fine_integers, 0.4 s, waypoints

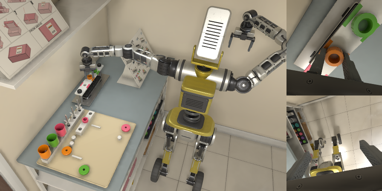R 366 -171 415, 0 0 -100, 0 -100 0, 110. L 64 771 120, 0 0 -100, 47 -88 0, 36. Base. Camera -1074 -34 1250, 68 23 -70, 34 -94 2
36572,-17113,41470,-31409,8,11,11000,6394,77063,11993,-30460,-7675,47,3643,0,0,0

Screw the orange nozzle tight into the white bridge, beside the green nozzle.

36558,-17084,41498,-31412,1,5,11000,6291,77068,11999,-31366,-2186,52,0,2,3,-1
